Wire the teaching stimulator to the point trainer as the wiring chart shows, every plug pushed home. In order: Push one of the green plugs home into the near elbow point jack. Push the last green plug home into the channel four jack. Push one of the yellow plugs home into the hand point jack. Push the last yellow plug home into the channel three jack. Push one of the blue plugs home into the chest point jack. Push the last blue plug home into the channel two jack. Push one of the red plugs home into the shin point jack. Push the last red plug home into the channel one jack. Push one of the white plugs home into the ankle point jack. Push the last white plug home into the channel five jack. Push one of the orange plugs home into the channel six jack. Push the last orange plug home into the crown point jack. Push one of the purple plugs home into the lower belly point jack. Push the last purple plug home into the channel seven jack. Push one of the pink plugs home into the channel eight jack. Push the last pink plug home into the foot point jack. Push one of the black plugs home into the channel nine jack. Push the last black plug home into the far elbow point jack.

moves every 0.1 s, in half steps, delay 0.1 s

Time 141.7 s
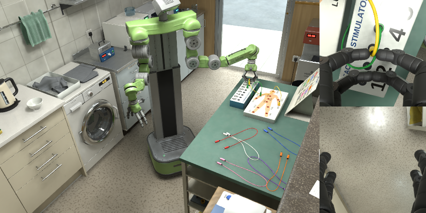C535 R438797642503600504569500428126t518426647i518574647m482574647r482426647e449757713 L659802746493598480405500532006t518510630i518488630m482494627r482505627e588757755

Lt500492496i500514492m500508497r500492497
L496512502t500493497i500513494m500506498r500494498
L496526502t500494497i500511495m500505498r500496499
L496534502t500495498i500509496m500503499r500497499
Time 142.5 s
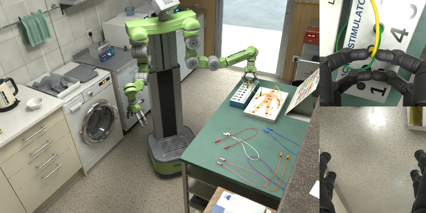C535 R437798642503600503569500428126t518426647i518574647m482574647r482426647e449757713 L659806746494598479405501532007t518510628i518487629m482493629r482506629e587760756

Li500509498m500503498r500497498
Lt500496500i500510497m500504498r500496498
Li500512496
L496508500t500497501i500510497m500503499r500498499
L496496500t500502502i500504498m500497500r500503500
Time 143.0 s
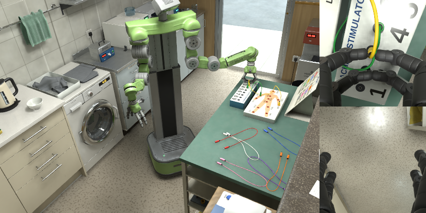C535 R437798642503600503569500428126t518426647i518574647m482574647r482426647e449757713 L658807746494598479405501532007t518509628i518486631m482494629r482506629e587760755

L498486500t500506502i500499499m500491501r500509501
L498476500t500505502i500500499m500493502r500507502
L496464502502496500500t500506501i500497500m500492502r500508502
L498456502504488502500t500506501i500495501m500494501r500507501
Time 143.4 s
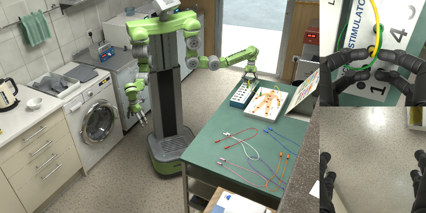C535 R438797642503600504569501428126t518426647i518574647m482574647r482426647e449757713 L658802746493598481405500531013t518515631i518486630m482486631r482514630e587757755

L502452504506480504500t500504500m500495500
L508450504506472506500
L516452507508468506500
L526458509510466506500i500499500
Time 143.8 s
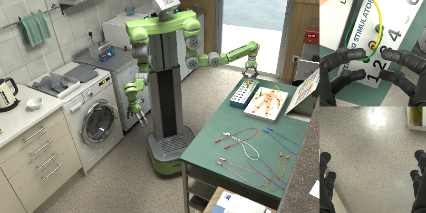C535 R438797642503600504569500428126t518426647i518574647m482574647r482426647e449757713 L660793747493598483401495515021t518519631i518482631m482481631r482519631e590748755

L537464512510466506500
L551468515508466504500
L565476519508472502500
L575484522506478502500
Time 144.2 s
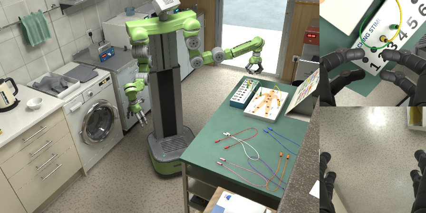C535 R438797642503600504569500428126t518426647i518574647m482574647r482426647e449757713 L670786750492599488401490489022t518519630i518481631m482481631r482519631e602738755

L557490517504486500500
L524494509
L502498502
hold
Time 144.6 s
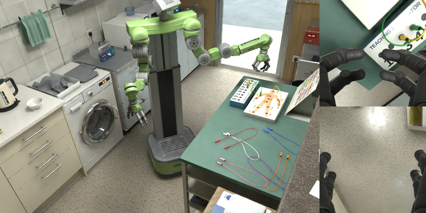C535 R438797642503600503569501428126t518426647i518574647m482574647r482426647e449757713 L680784752491599490403489480022t518519630i518481631m482481631r482519631e609735756

hold
B504501496
B513502484
B525503469
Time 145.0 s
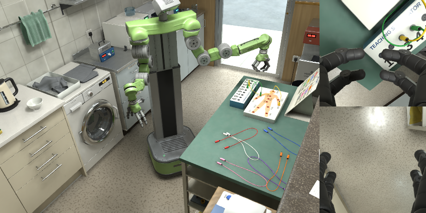C535 R437797642503600503568500427126t518426647i518574647m482574647r482426647e449757712 L680784750492599490402490482022t518519630i518481631m482481631r482519631e610735751

B537504455
B546505445
B551506439
B552506438
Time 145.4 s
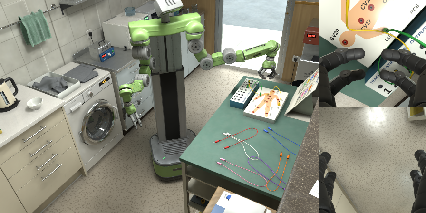C535 R426797635503600503557500418126t518426647i518574647m482574647r482426647e448757701 L682784706490599491401490496022t518519630i518481631m482481631r482519631e613735715

B550505440
B544504446
B535504456
B524503470
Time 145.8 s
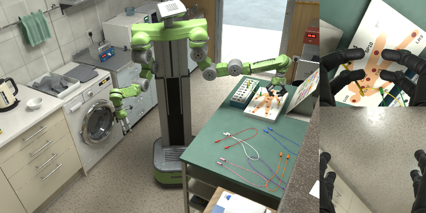C535 R412798628504600503542501409126t518426647i518574647m482574647r482426647e446757692 L677784653489599494401490513022t518519630i518481631m482481631r482519631e610735678

B512502485
hold
hold
hold
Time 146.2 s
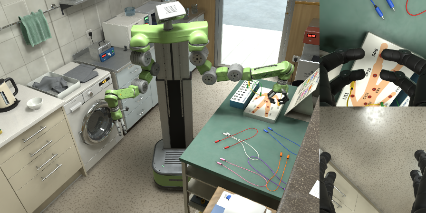C535 R409797628504600502538500408126t518426647i518574647m482574647r482426647e446757690 L674784643489599494402490517022t518519630i518481631m482481631r482519631e610735672

hold
hold
hold
hold
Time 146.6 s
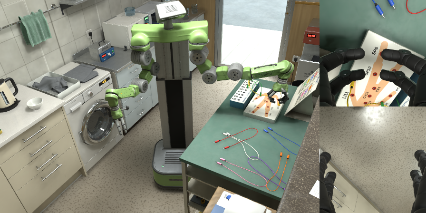C535 R409798628504600502538501408126t518426647i518574647m482574647r482426647e445757690 L674784642489599494402490517022t518519630i518481631m482481631r482519631e610735672

hold
L492498496506488500500
L483502481514476501500
L474514467516472501500
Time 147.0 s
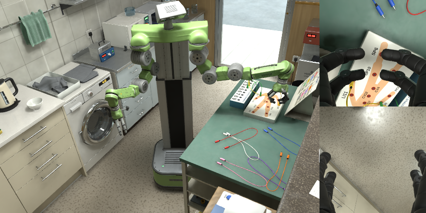C535 R409797628504600502538500408126t518426647i518574647m482574647r482426647e445757690 L673785641489599498401489508022t518519630i518481631m482481631r482519631e609734670

L466528456516472501500
Re500498500 L463538448516472501500e488522463
Re500496500 L461544444518472499500e488528459
L461550444518472499500
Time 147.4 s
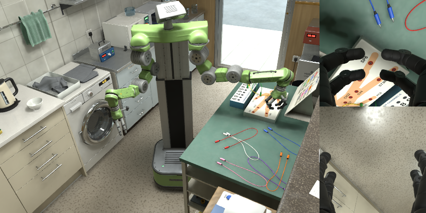C535 R409798628504600502538501408126t518426647i518574647m482574647r482426647e445756690 L666792631488599507401489488022t518519630i518481631m482481631r482519631e606738662

L463552444516474497500
L465552448514474495500
L466550454514472495500
L474544465514474495500
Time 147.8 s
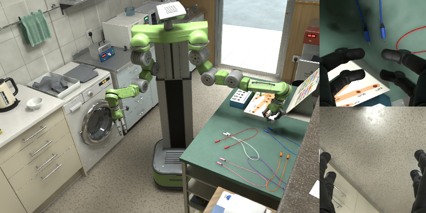C535 R409797628504600502538501408126t518426647i518574647m482574647r482426647e445756690 L658804620488598518406494466022t518519630i518481631m482481631r482519631e604740653

L481538477514478495500
L491522490508486496500
L496504498
hold
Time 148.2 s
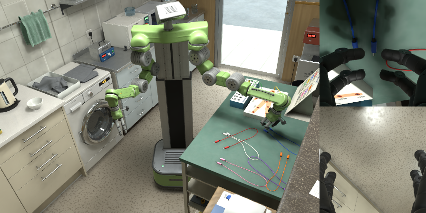C535 R409797628504600502538501408126t518426647i518574647m482574647r482426647e446756690 L655811615487596525412500453022t518519630i518481631m482481631r482519631e604740649

hold
L496514500
L496532498500498500500
L496536498
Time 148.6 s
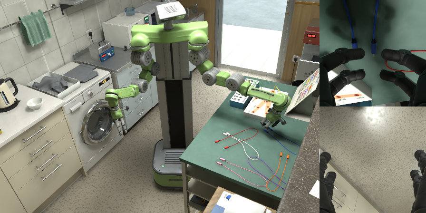C535 R409797628504600502538500408126t518426647i518574647m482574647r482426647e445756690 L655813615487596524412500453022t518519630i518481631m482481631r482519631e604741648

L498534498498498500500
L498534500
L496532504498498500500
L489518513
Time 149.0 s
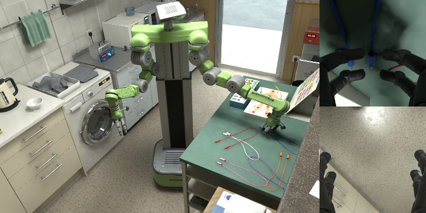C535 R409797628504600502538500408126t518426647i518574647m482574647r482426647e446756690 L654821614486596524413499452022t518519630i518481631m482481631r482519631e605744648

L485506523
R498500502 L485504527
L487506525
L493506518
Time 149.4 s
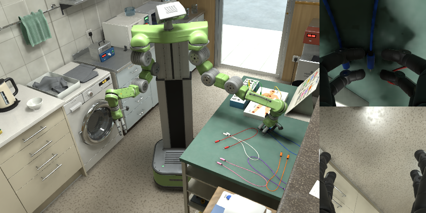C535 R409797628504600502538500408126t518426647i518574647m482574647r482426647e445756690 L652824619486596523413500451022t518519630i518481631m482481631r482519631e601748652

hold
L498502502
hold
Lt500499501i500501501m500502500r500498500
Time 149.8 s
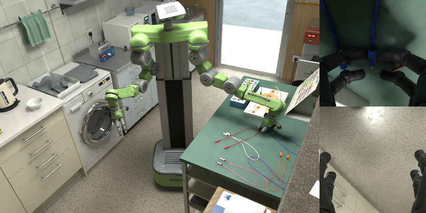C535 R409798628504600502538500408126t518426647i518574647m482574647r482426647e445756690 L652824620487596523413499451021t518519630i518482630m482481631r482519631e601749653

Lt500495501i500504501m500505500r500495500
hold
Lt500496500i500505500m500505500r500495500
Lt500497500i500505500m500505500r500495500
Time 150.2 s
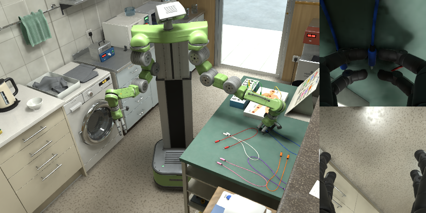C535 R409798628504600502538500408126t518426647i518574647m482574647r482426647e445756690 L652824620487596523413499451012t518514630i518486630m482486631r482514631e601749653

Lm500505500r500495500
Lt500502501i500499501m500505500r500495500
Lm500505500r500495500
Lm500505500r500495500
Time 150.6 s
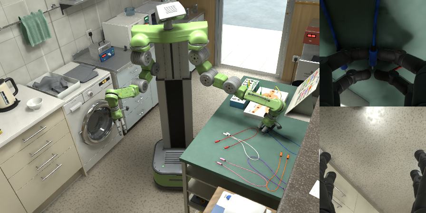C535 R409797628504600502538500408126t518426647i518574647m482574647r482426647e445756690 L652824620486596523413499451010t518513630i518488630m482492631r482509631e601749653

Lt500499500i500501500m500501499r500499499
Lt500495498i500507497m500506496r500494496
Lt500492496i500513493m500511492r500489492
Lt500491495i500515492m500513491r500487491
L498494502
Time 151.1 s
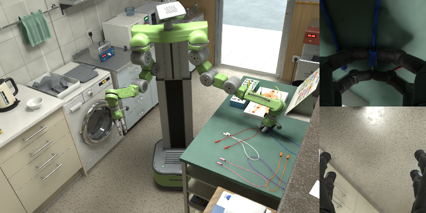C535 R409797628504600502538500408126t518426647i518574647m482574647r482426647e445756690 L652824620486596523413499451006t518512629i518490629m482494629r482506629e601749653

L498486502t500491496m500514492r500486492e498500502
L498476502t500493496i500511494m500510494r500490494e496502502
L498466502t500496498i500506497m500506497r500494497e496498502
L498458502
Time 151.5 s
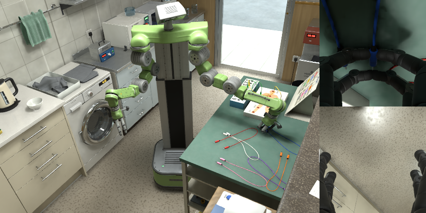C535 R409798628504600502538501408126t518426647i518574647m482574647r482426647e445756690 L651821620486596523413499451006t518511630i518490630m482494630r482506630e600749653

L498454502
L500464502t500496498e500488500
hold
hold
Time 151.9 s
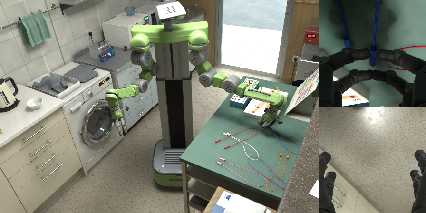C535 R409798628504600502538500408126t518426647i518574647m482574647r482426647e445757690 L651813620486596523413499451006t518512630i518489630m482494630r482506630e600747654

L498498502
L498498504
L503490516500508500500
L510480533498520498500
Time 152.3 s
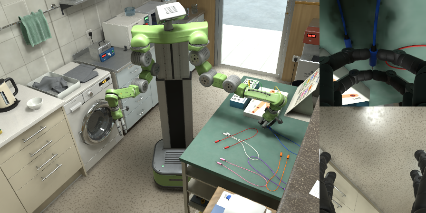C535 R409797628504600502538501408126t518426647i518574647m482574647r482426647e445756690 L652813620486596524412499452006t518512630i518489630m482494630r482506630e600746654

L517474553496524498500
L524474573496526500500
L530474588498526500500t500494497i500509495m500508495r500492495
Re500498498 L533478598500524500500t500493496i500510494m500509494r500491494e496522546
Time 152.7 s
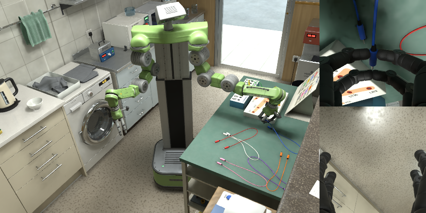C535 R409797628504600502538500408126t518426647i518574647m482574647r482426647e445756690 L657808633492597523405499469006t518512630i518489630m482494630r482506630e597749663

L533484602500524500500i500512493m500511493r500489493
L535492600500526500500t500492495i500513492m500512492r500488492
L531502592500526498500t500491494i500515491m500514491r500486491
L528514581500526498500
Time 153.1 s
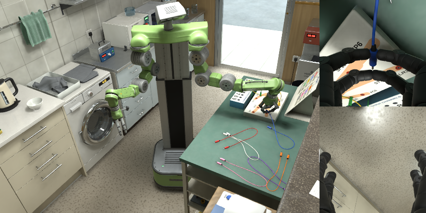C535 R409797628504600502538500408126t518426647i518574647m482574647r482426647e445756690 L666806657497597523400499491006t518511630i518490630m482494630r482506630e597755673

L519524557502522500500t501490495
L510528533502518498500t501491495i500514492m500513492r500487492
L505526512500512498500
L500520504t500495498i500509496m500508496r500492496
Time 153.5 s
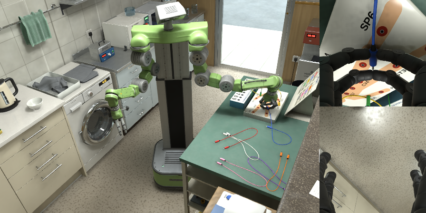C535 R409797628504600502538500408126t518426647i518574647m482574647r482426647e445756690 L669811665501597523400500504005t519511630i518489630m482494630r482506630e597761676

L498514502t500496498i500507497m500506497r500494497
L498512502t500497498
L498508502t500498499i500503499m500502499r500497499
Lt500500499i500500499m500500499r500500499
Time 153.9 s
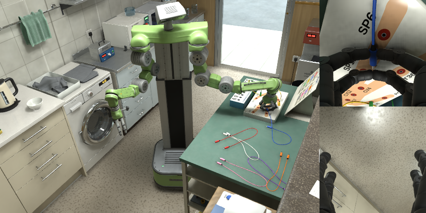C535 R409797628504600502538500408126t518426647i518574647m482574647r482426647e445756690 L669814665501597523400500505006t519512630i518489630m482494630r482506630e596762676

Lt500501500i500499500m500499500r500501500
Lt500502500i500498500m500499500r500502500
Lt500502500i500498500m500498500r500502500
Lt500505501i500495501m500495500r500505500
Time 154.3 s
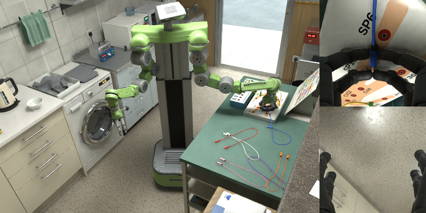C535 R409798628504600502538500408126t518426647i518574647m482574647r482426647e445756690 L669814665501597523400500505009t519513629i518488630m482492630r482508630e596762676

Lt500509502i500490501m500489500r500510500
Lt500510502i500489501r500510500
Lt500509502i500490501
Li500493501
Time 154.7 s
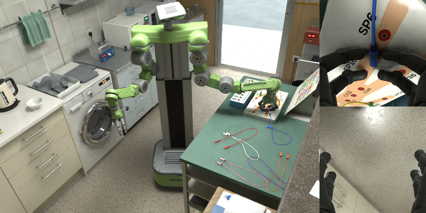C535 R409797628504600502538500408126t518426647i518574647m482574647r482426647e445756690 L669814665501597523400500505026t519521629i518479630m482482630r482518630e596762676

Lt499505502i500495502
L498502502502500500500i500497502
L498500500514500499500t499500502i500496502
L498498500528500499500t500498501i500499501
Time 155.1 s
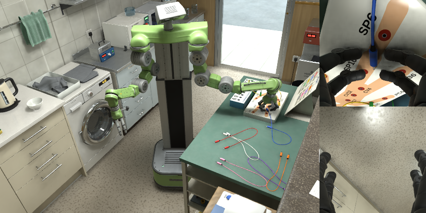C535 R409798628504600502538500408126t518426647i518574647m482574647r482426647e445756690 L669814665502595530400500505030t518523630i518477630m482482630r482519630e597762675

L498498500536500500500t500494499i500505499m500505498r500495498
L498500500538498500500t501491497i500512496m500511495r500489495
L498500500538500498500t500490495i500515493m500514492r500486492
L498498498538500498500t500493497i500511496m500509496r500491496
